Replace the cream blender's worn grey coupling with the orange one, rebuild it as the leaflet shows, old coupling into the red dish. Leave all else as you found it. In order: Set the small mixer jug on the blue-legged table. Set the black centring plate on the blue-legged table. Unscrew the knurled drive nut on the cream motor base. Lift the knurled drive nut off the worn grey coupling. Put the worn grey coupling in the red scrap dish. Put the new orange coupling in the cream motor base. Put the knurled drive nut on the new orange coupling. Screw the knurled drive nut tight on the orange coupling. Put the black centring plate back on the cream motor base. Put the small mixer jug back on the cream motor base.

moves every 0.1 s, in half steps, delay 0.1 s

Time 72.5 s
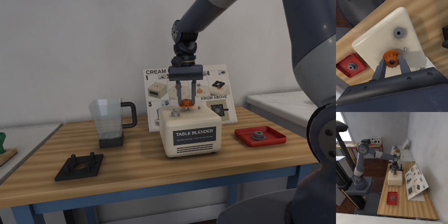C517 R512544416500600500401500511036e545446348

R502520498
hold
R502502500
hold
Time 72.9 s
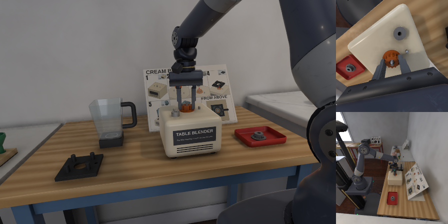C517 R512546416500600500401500511036e544447349

hold
R502500498500500500512
hold
hold
hold
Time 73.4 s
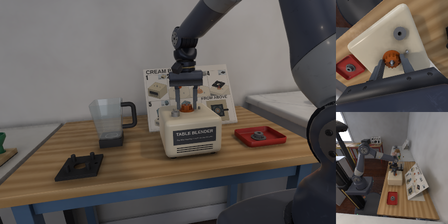C517 R512547416500600500401500511048e544447349

hold
R502488500
R502476500
R500466498500496500500
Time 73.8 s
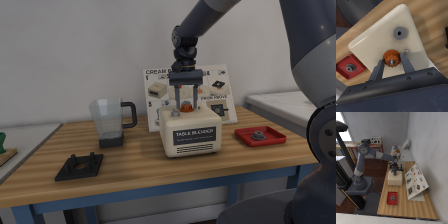C517 R512544417500600500401500511048e545446348

R500464496500490500494
R498462494500484500500
R493466487500480500500
R478480472500476500500
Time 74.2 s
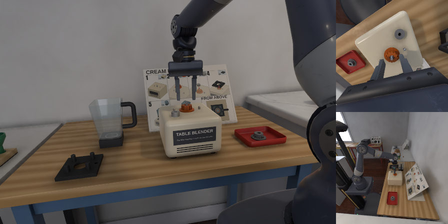C517 R511536415500600500400500500042e546444345

R467494457500474500500
R464508451500472500500
R465516453500472502500
R476518466500480502500
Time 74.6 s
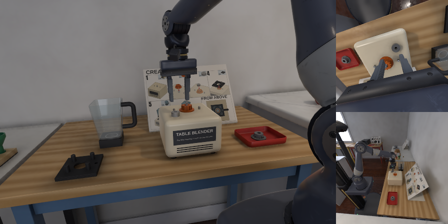C517 R504537407501600500402501482042e545443341

R487514481500488500500
R495508492
hold
hold
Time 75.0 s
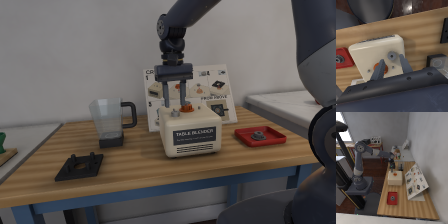C517 R501540403500600500403500474042e544443339

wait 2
R502506498
R502514496
R500524498
R500530498
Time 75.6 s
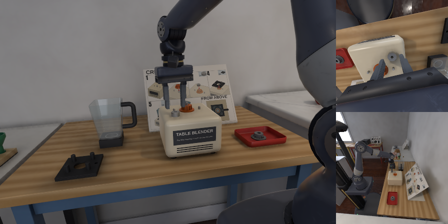C517 R501542403500600500403500474042e543443340

R502526498
R502516498
hold
R502502500
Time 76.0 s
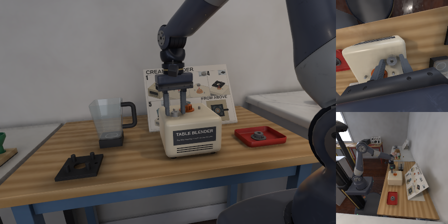C517 R501547402500600500403500474042e542444342

R502500500500500500460
R502498500500500500460
R502498498500500500463
hold
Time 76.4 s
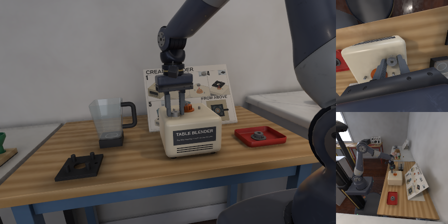C517 R501547403500600500403500474027e542444342

R502496498
R502486500
R504472502
R515456515500502502500
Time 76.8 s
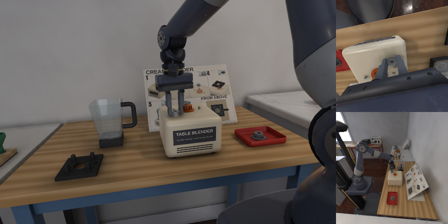C517 R501545403500600500403500474026e543444341

R528446532500506502500
R539460547500506500500
R546482554500506498500
R537496545
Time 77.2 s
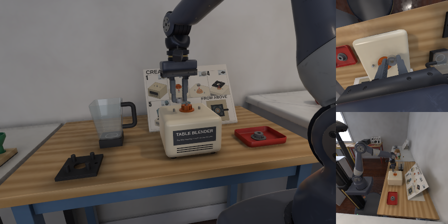C517 R506537409500600500403500477026e545443342

R526498530500502500500
R513500513
hold
hold
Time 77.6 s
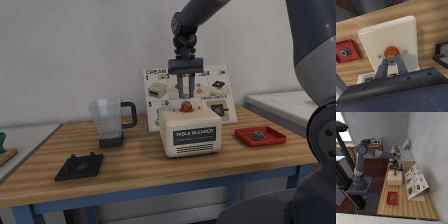C517 R512537417500600500402500479026e546445346

hold
R502508498
R502518498
R502522498
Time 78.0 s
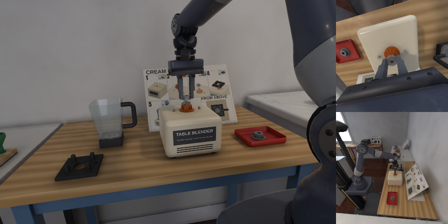C517 R512539417500600500402500479026e546445347

R500518498
R500510498
R502502498500508500500
R502502498500548500500
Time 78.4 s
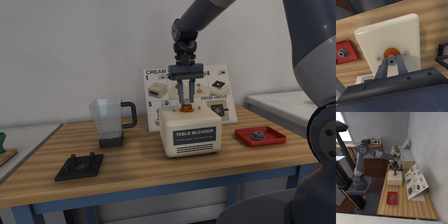C517 R512541417500600500402500481026e545446347

R502502498500588500500
R502502498500606500500
R502502498500610500500
R502502498500610500500
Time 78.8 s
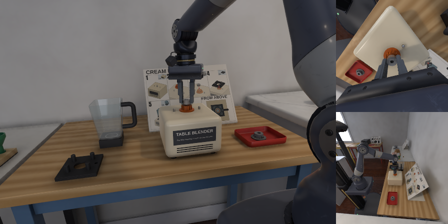C517 R512541417500600500409500542026e545445347

R502502498500612500500
R500502498500610500500
R500502498500610500500
R500502498500608500500
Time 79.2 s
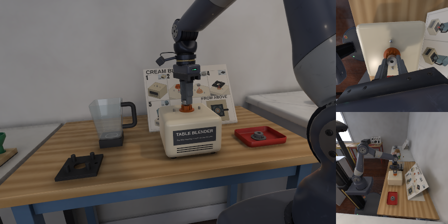C517 R512541416500600500470500595026e545445347

R500502498500612500500
R500502498498612500500
R500502498498612500500
R500502498500608500500
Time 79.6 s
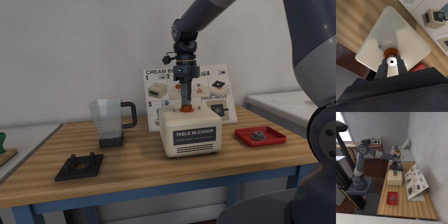C517 R512541416500600500560500580026e545446347

R500502500500608502500
R500502500500610502500
R500502500500610500500
R500502500500610500500
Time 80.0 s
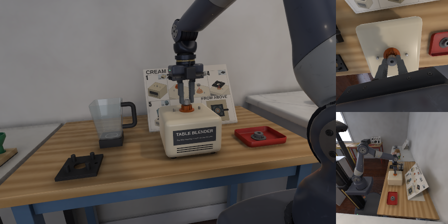C517 R512541416500600500599500510026e545446347

R500502500500610500500
R500502500500610500500
R500502500500610500500
R500502500500610500500
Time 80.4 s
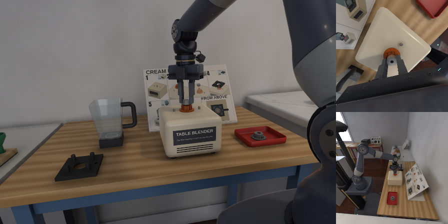C517 R512541416500600500575500434026e545446347

R500502500500610500500
R500502500500612500500
R500502500500610500500
R500502500500610500500
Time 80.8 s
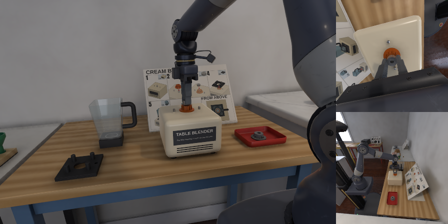C517 R512541416500600500512500401026e545446347

R502502500500610500500
R502502500500610500500
R502502500500602500500
R502502500500564500500
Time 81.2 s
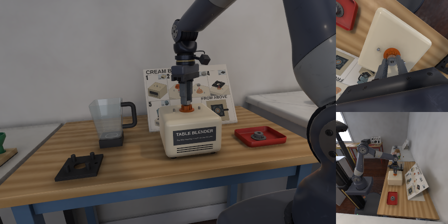C517 R512541416500600500435500424026e545446347

hold
R502502500500504500500
hold
R502502500500500500510
R502502500500500500509
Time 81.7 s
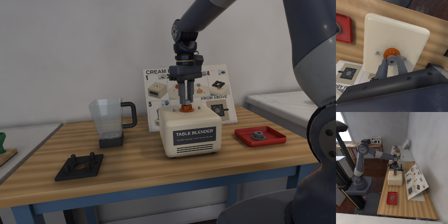C517 R512541416500600500422500437026e545446347

hold
hold
R500498498500492500500
R500498498500452500500
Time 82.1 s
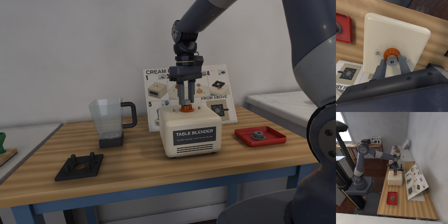C517 R512542417500600500422500437035e545446348

R502500498500410500500
R502498498500390500500
R502498498500384502500
R500498498500386502500
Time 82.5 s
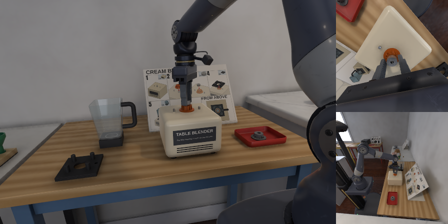C517 R512542416500600500479500402035e545446347

R502500500500386500500
R502498500500386500500
R502498498500384500500
R502498498500386500500
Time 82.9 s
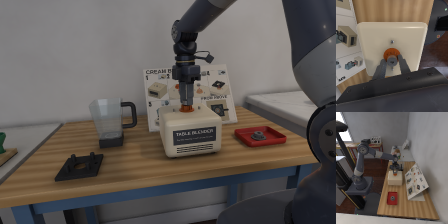C517 R512542417500600500561500421035e545446347

R500500498500386502500
R500500498500386502500
R502498498500386500500
R502498500500386500500
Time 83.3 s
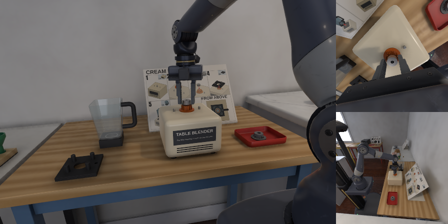C517 R512542416500600500599500485035e545446348

R502498500500386500500
R502498498500384500500
R502498498500388500500
R502500498500386500500
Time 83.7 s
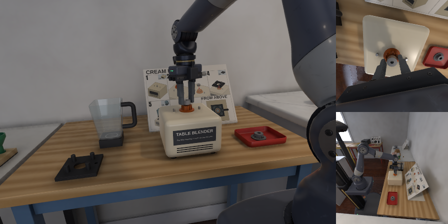C517 R512542416500600500568500573035e545446348

R502500498500386502500
R502498498500388502500
R502498500502386500500
R500498500502384500500
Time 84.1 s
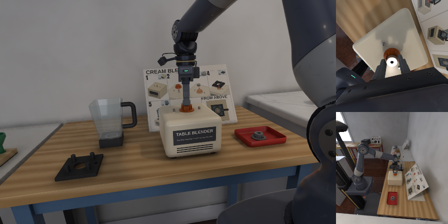C517 R512542416500600499499501600035e545446348

R500498498500384500500
R502498498500386500500
R502500498500386500500
R502498498500388500500
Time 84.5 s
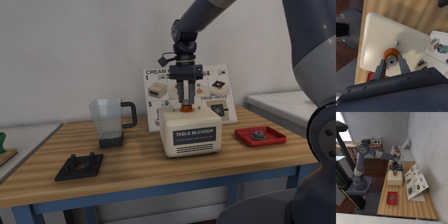C517 R512542416500600500416500554035e545446347

R502498500500394502465
R502498500500434502500
R502500498500476500500
hold
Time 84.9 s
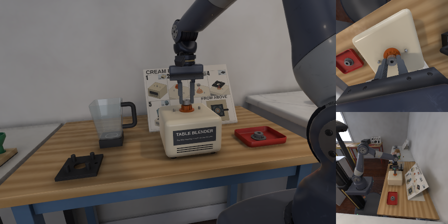C517 R512541417500600500400500496026e545446348

R500500498500508500500
R500500498500550500500
R500500498500592500500
R500500498500610500500
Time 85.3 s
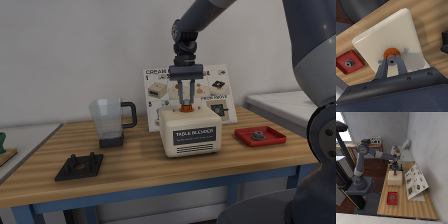C517 R512542417500600500402500521026e545446348

R500500498500614500500
R500500498500616500500
R500500498500616500500
R500500498500614500500
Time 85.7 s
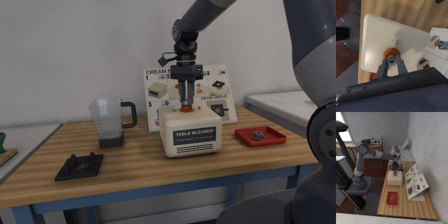C517 R512542417500600500453500588026e546445347

R500500498500614500500
R500500500498614500500
R500500500498614500500
R500500500500614500500
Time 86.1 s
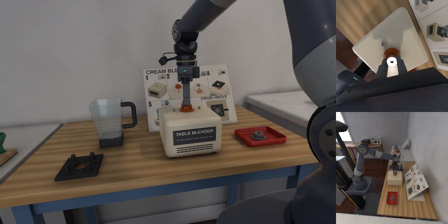C517 R512542416500600500537500593026e545446347

R500500500500614500500
R500500500498614500500
R500500500498612500500
R500500500500612500500
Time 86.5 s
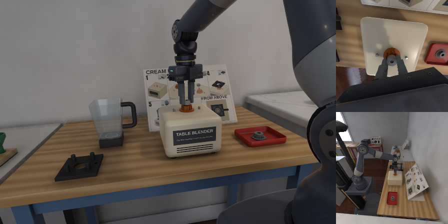C517 R512542416500600500591500541026e545446347

R500500500500616500500
R500500500500612500500
R500500500500612500500
R502500500500612500500
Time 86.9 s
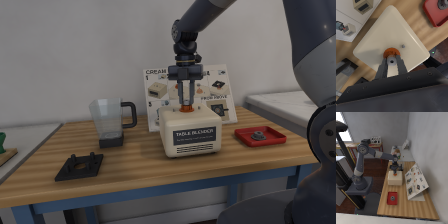C517 R512542416500600500586500449026e545446347

R502500500500616500500
R502500500500616500500
R502500500500616500500
R502500500500614500500
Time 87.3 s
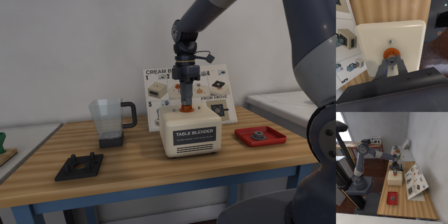C517 R512542416500600500527500404026e545446347

R502500500500614500500
R502500498500612500500
R502500498500606500500
R502500498500568500500
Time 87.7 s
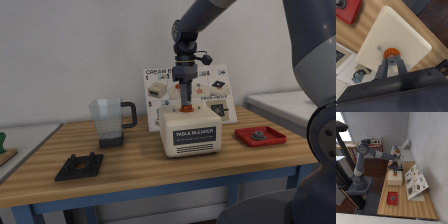C517 R512542417500600500436500423026e545446347

R502500498500524500500
hold
hold
R502500498500500500510
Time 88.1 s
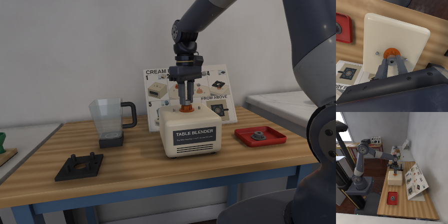C517 R512542417500600500422500438026e545446347

R502500498500500500509
hold
hold
R500498500500492500500
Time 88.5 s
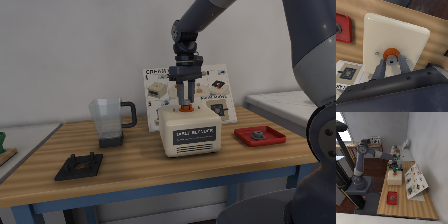C517 R512542416500600500422500438036e545446347

R500498500500452500500
R502498498500408500500
R502498498500390500500
R502498498500388500500
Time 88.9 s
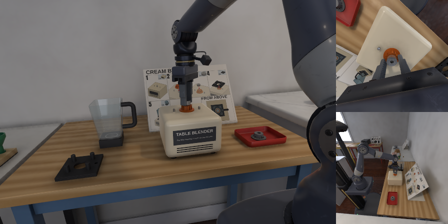C517 R512542416500600500469500405035e545446347

R502500500500386500500
R502500500500386502500
R502498498500386502500
R502498498500386500500
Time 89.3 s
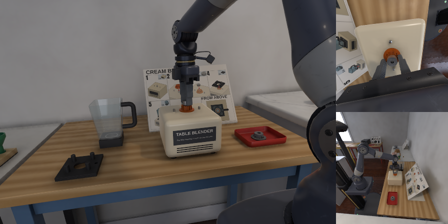C517 R512542417500600500543500410035e545446348

R500498498500386500500
R500500498500386500500
R502498498500388500500
R502498500500386500500
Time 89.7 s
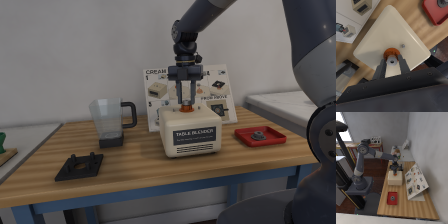C517 R512542416500600500599500485035e545446347

R502498500500386500500
R502500498500386500500
R502500498500386502500
R502498498500384502500
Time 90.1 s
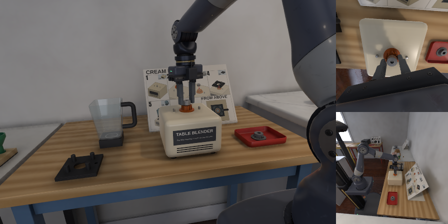C517 R512542416500600500582500557035e545446348

R502498500500384500500
R500498500502388500500
R500500498502388500500
R502500498500384500500
